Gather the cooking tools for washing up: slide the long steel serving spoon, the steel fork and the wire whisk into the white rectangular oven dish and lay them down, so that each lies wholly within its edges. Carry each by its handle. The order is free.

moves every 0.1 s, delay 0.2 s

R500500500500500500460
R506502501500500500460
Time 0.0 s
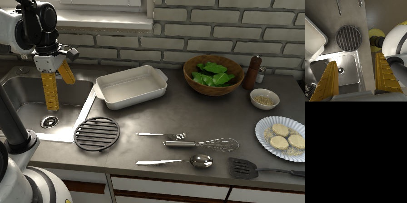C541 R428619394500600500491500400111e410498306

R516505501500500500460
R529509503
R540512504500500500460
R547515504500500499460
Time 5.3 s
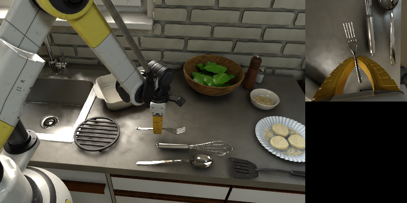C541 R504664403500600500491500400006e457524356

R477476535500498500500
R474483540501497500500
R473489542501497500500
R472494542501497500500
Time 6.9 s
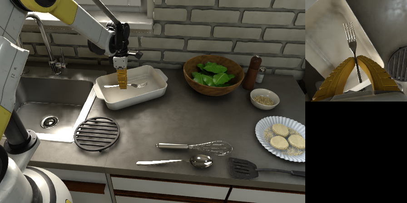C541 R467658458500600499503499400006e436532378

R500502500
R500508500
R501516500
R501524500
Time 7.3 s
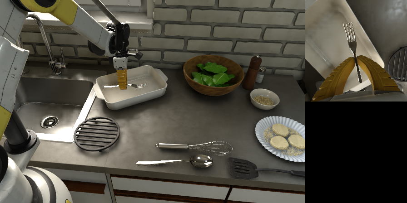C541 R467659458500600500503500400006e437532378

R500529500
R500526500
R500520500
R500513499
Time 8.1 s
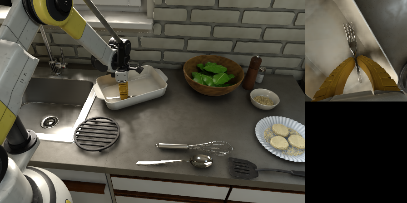C541 R467675458500600500503500400010e439542384

hold
hold
R500489500
R500477500500500500505
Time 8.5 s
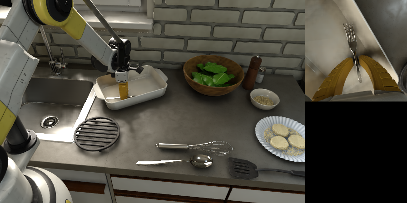C541 R467675458500600500503500400018e439542384

R500468499
R501466497
R508472488
R516479477
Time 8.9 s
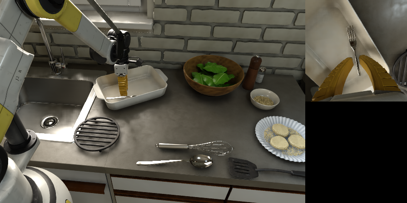C541 R467662457500600500503500400019e437534379

R523485465
R527490458500501500500
R528493456
R529495455
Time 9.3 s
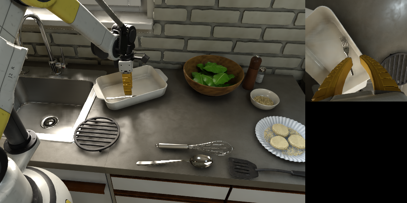C541 R476655443500600500503500400025e440525370

R529497455
R529499454499501500500
R529499455
R530500454
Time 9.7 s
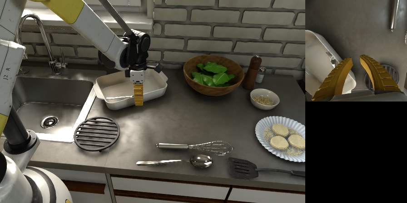C541 R489653424500600501502501400025e446520360

R530500454
R530501454499501499500
R530501454
R530501454
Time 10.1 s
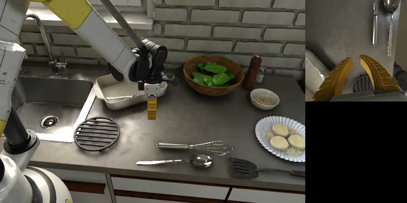C541 R502653404500600501501501400025e451517351

R530503454
R529504455
R529506456499501500500
R527508459
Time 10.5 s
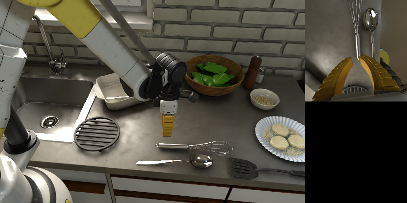C541 R515654384500600501501501400025e457516342

R521511468
R513512480
R507508491
hold
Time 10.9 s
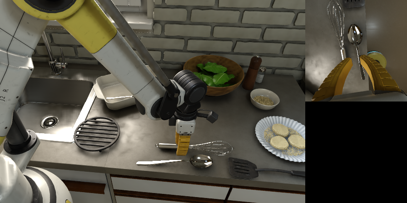C541 R525659370499600501500501400025e464519338

R500500500
hold
R500502500
R500510500
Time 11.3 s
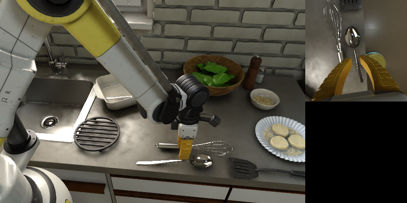C541 R525659369500600500500500400025e465520338

R500520500
R501525500
R501526500
R500520499
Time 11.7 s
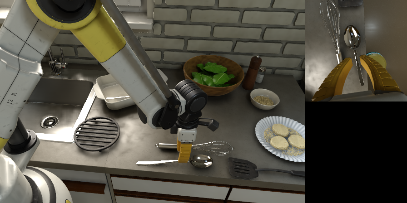C541 R525667369500600500500500400025e469524340

R499513500
R499506500
R500502500
hold
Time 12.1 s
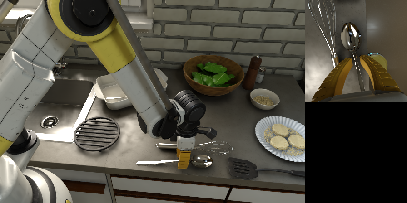C541 R525673369500600500500500400025e473529342

R500500500500500500482
hold
hold
hold
hold
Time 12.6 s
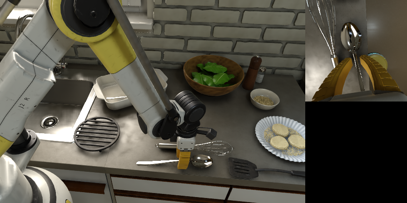C541 R525673369500600500500500400011e473529342

hold
hold
hold
R500490500
R500480501
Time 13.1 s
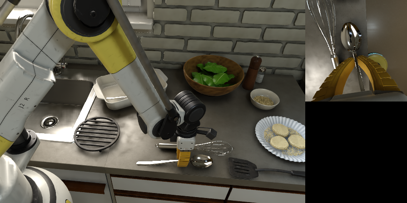C541 R525673369500600500500500400007e473529342

R497471505
R494467512500499500500
R490469524500498499500
R486474534500498499500
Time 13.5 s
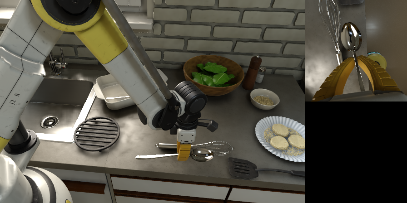C541 R524662372499600500501500400007e466521340

R483479541500497500500
R481485543501497500500
R480488546501497500500
R479491547501497500500
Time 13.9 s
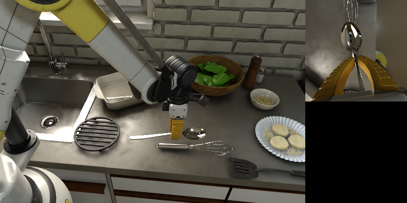C541 R517652388500600499505499400007e457517344

R479494547501497500500
R480496548501497500500
R480497547501496500500
R480498547501496501500
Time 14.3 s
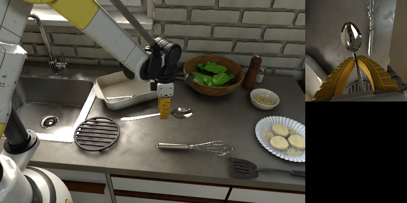C541 R508649409501600499509499400007e452518352

R480499547501497501500
R480499547501497500500
R480500547501497500500
R480501547501497500500
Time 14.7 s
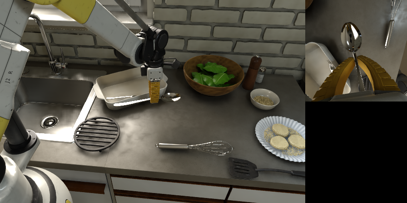C541 R498648430500600499514499401007e448522361

R480501547501497500500
R479501547501497500500
R480501547501496500500
R480502548501496500500
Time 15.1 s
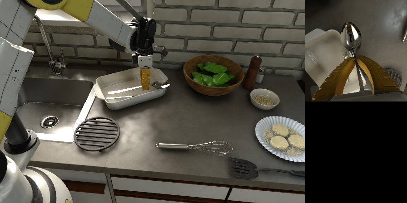C541 R489649450500600499519499402007e445528371

R480504547501497500500
R480504547501497500500
R481506545501497500500
R483508542501497500500
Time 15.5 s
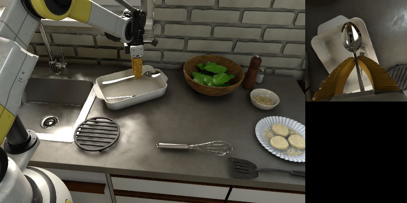C541 R480650471500600499524499403007e442539382

R486510533
R491511521502499500500
R497507509502499500500
hold
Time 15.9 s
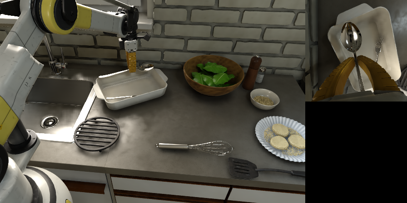C541 R473654485500600499527499404007e439550389

R501500500
hold
R500501500
R500508500
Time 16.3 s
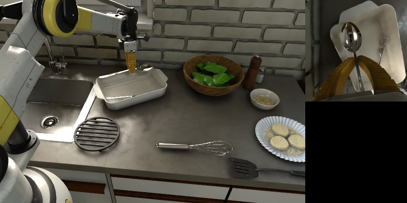C541 R473655486500600500528500404007e439551390

R499516500500499500500
R500524500
R500529500
R500525500
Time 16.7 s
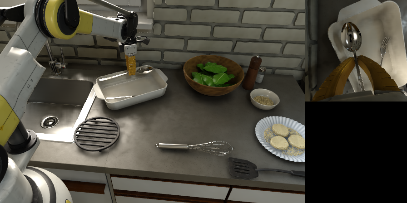C541 R473662486500600500528500404007e440555391

R500519500
R500514500
R500510499500500500512
hold
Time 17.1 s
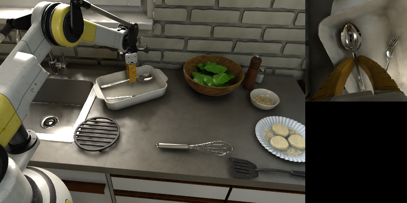C541 R473671486500600500528500404008e441560393

R499502500
hold
hold
hold
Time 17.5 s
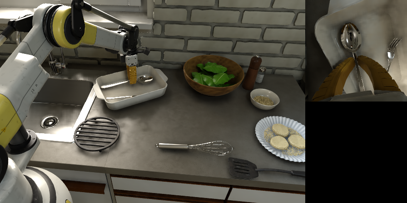C541 R473672486500600500528500404016e441561393

hold
hold
R500489500
R500478500500500500520
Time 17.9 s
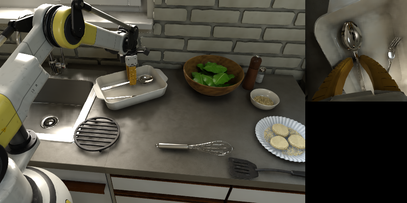C541 R473672486500600500528500404020e441561393

R501473499
R503473496
R509476485500502500500
R515482473500503500500
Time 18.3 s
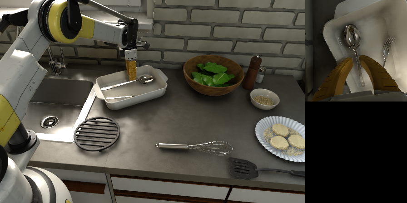C541 R474661485500600500528500404021e440554391

R521487463500504500500
R524491458500504500500
R525494455499505500500
R525495455499505500500
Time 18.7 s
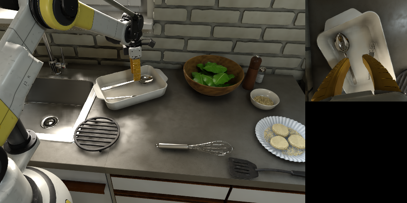C541 R482655471500600501523501403040e443541382

R526497455499505500500
R526498456499504500500
R526499456499504500500
R525499456499505500500
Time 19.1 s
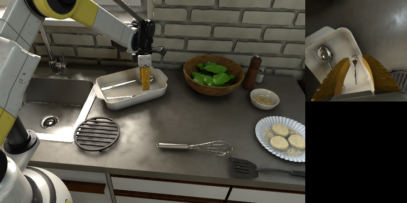C541 R494654451500600501516501401040e448532373

R526500455499505500500
R526500455499505500500
R526500455499505500500
R526501455499505500500
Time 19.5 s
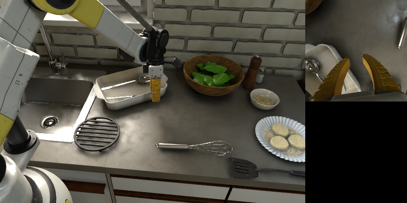C541 R505653432500600501509501400040e453527364

R526502456499505500500
R525502456499504500500
R525502456499504500500
R525504456499505499500
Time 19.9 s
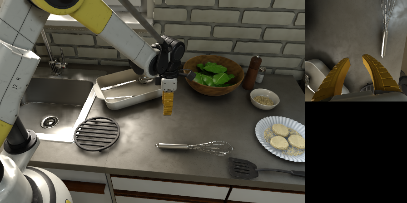C541 R516654412500600501502501400040e458524355

R525506457499505499500
R523508461499504500500
R517510471499503500500
R511511481
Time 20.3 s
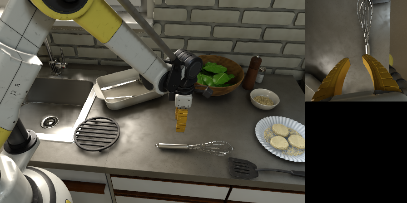C541 R527656394500600501495501400040e464523348

R505507491
hold
R500500500
hold
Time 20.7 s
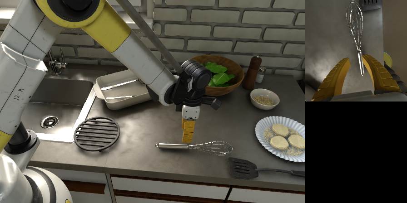C541 R530659388500600500494500400040e467525346

hold
hold
R492502497500501500500
R484506494500502500500
R483515493500502500500
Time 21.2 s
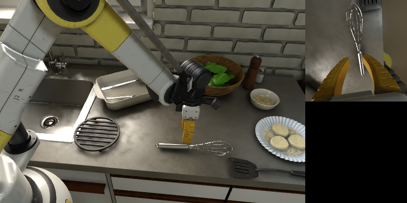C541 R530660388500600500493500400040e466525346

R487524494500502500500
R494527497
R498525499
R499519500
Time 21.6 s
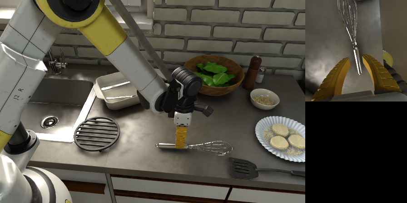C541 R524667386501600500490501400040e468528348

R500512500
R500506500
hold
hold
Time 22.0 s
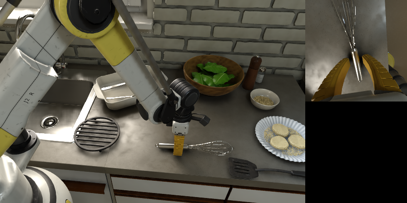C541 R523675386500600500490500400040e471532350

R500500500500500500473
hold
hold
hold
hold
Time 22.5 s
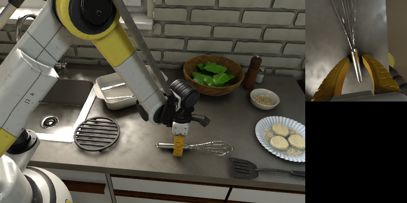C541 R523675385500600500490500400029e471532350

hold
hold
R500500500500500500495
hold
hold
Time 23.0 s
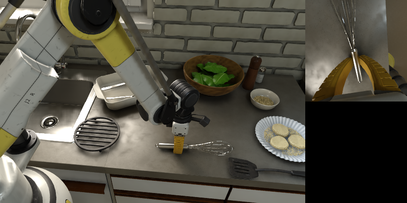C541 R523675385500600500490500400019e471532350

R500490501
R500480501
R496470504
R492466510
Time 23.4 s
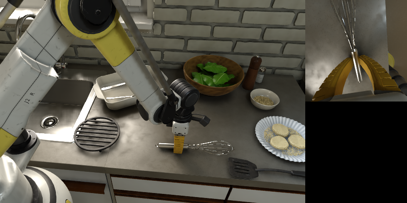C541 R524672386500600500490500400019e469529349

R485467520500499500500
R478471529
R474478536500499500500
R471484539
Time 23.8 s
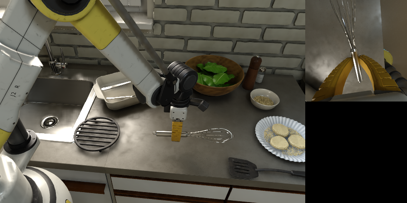C541 R519658392500600500491500400019e459520348

R470489541501499500500
R469492542501499500500
R469495541501499501500
R469496542501498501500
